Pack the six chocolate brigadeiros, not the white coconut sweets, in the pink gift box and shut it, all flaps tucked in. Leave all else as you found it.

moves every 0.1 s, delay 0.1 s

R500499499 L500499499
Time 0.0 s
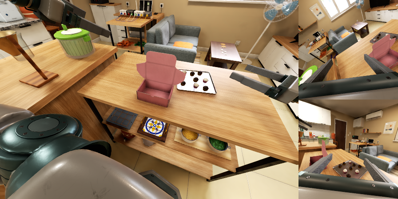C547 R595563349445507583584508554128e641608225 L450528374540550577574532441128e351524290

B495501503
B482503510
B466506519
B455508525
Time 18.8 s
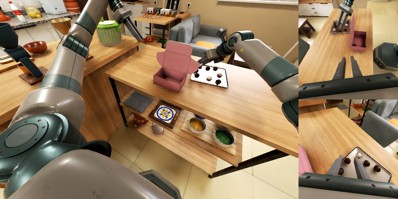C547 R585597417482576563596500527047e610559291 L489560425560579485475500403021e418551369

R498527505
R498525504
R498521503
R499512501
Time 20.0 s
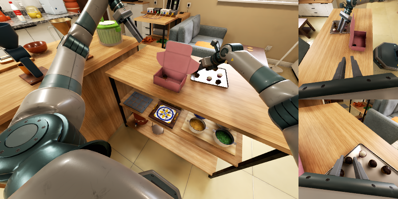C547 R584607419482575563596501527035e608565292 L490560425560579485475500403021e418551370

R502501499500500499497
hold
R502501498500500499497
hold
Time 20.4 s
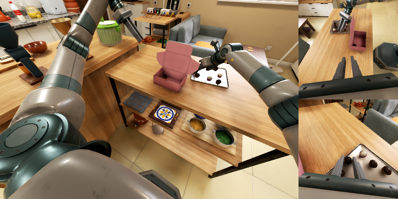C547 R584607419482575563596500527032e607565292 L490560425560579485475500403021e418551370

hold
R502501498500500500496
R502501498500500500509
hold
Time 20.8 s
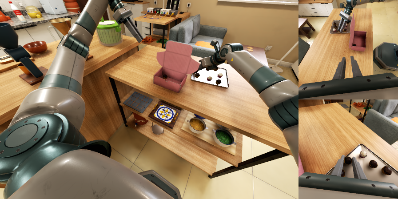C547 R584607419481575564596501527032e608565292 L490560425560579485475500403021e418551370

hold
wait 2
R502489497499501499500
R502476495
R501456490500503499500
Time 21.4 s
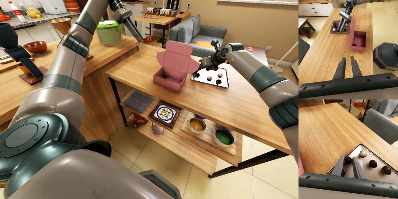C548 R584603418483576563596500527032e608563292 L490560425560579485475500403021e418551369

R500444482500505500500
R498438473500508500500
R495439466499510500500
R492443460499512500500
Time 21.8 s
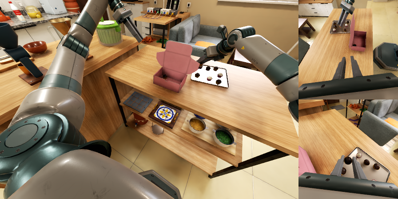C547 R584585411488575565598500519032e615553288 L489560425560579485475500403021e418551369

R489447456499513500500
R485452452499514501500
R481457449499516501500
R475464447498517501500
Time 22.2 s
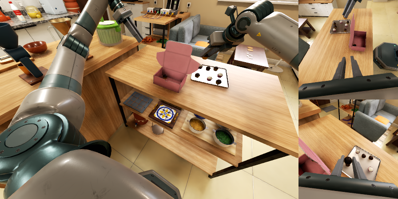C547 R579568396499576565600500502032e621542282 L489560425560579485475500403021e418551369

R468474448498518500500
R459490453498519500500
R452506461499520500500
R448521476499520500500
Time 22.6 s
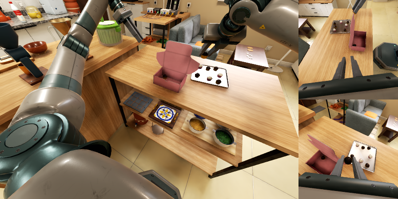C547 R566563381513576563598500480032e618534283 L489560426560579485475500403021e418551370

R446531491499519500500
R450538507499517500500
R454541518500515500500
R461542526501514500500
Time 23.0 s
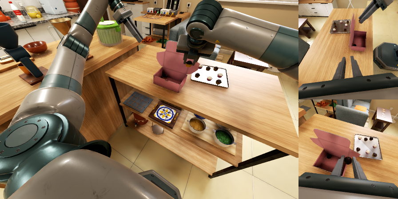C547 R549575381526577558591500459032e601537295 L490560425560579485475500403021e418551369

R467540530501512500500
R475532527501510500500
R483523521501507500500
R490512512
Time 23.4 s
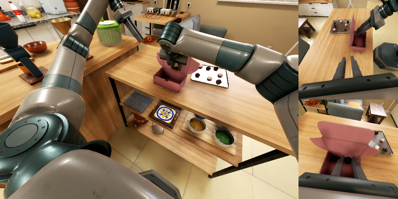C548 R539587391534577554585500448032e584543303 L490560425560579485475500403021e418551369

R496505504501501500500
hold
hold
hold
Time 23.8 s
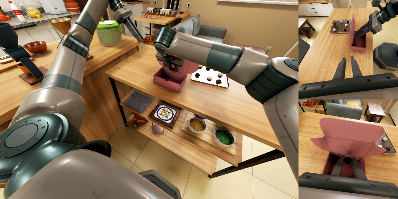C547 R538589392534577554585500447032e582544303 L490560425560579485475500403021e418551369

hold
R502508501
R503517502
R504527503
R505531504
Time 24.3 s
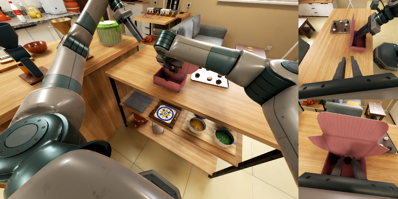C547 R539594393534577554585500447032e583547304 L490560425560579485475500403021e418551369

R504532503
R503530502
R500523502
R497516503
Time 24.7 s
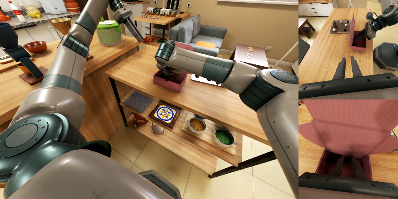C547 R540605395534577554585500447032e583553304 L490560425560579485475500403021e418551369

R494511504
R492507503
R494504502
R497501500500500500510
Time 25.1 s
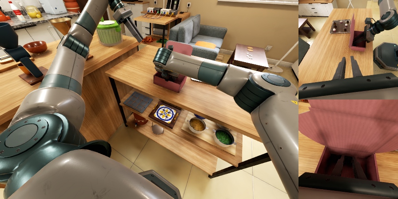C547 R538608396534576554585500447032e580555305 L490560425560579485475500403021e418551369

R499501499500500500505
hold
hold
hold
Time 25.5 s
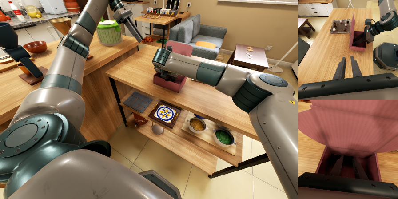C547 R537608396535576554585500447037e579555305 L490560425560579485475500403021e418551369

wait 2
R500489499
R500477498
R498462494
R498453490500500500513
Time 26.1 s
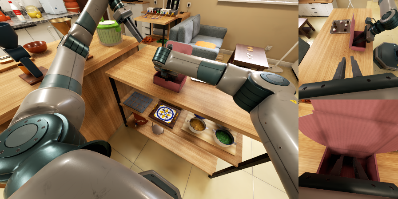C548 R537604396534577554585500447037e580552305 L490560425560579485475500403021e418551369

R504450483500497500500
R514453477500493501500
R529469468500487501500
R540486463499482501500
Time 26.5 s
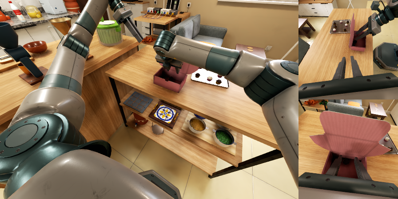C548 R539588391531577556587500451050e590543301 L490560425560579485475500403021e419551369

R547500463499479500500
R549507466499478500500
R548511474499477500500
R547513481499477500500
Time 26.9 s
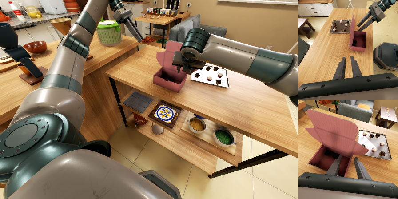C547 R554587379517577562596500474050e615547287 L490560425560579485475500403021e418551369

R546513491499477500500e551514457
R545513499500477499500
R542512509500477500500
R538510517501478500500
